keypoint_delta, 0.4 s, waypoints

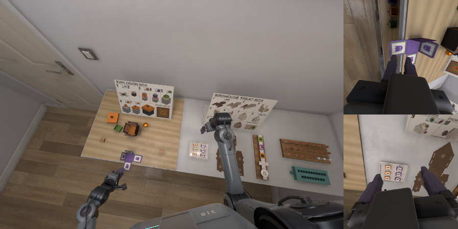R 247 788 198, 0 100 0, 98 0 20, 94. L -332 903 -56, 11 88 46, 24 -47 85, 22. Base. Camera 990, 0 93 36, 100 0 0

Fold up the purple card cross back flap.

R500500500 L500592439494416572507444593 B500500500
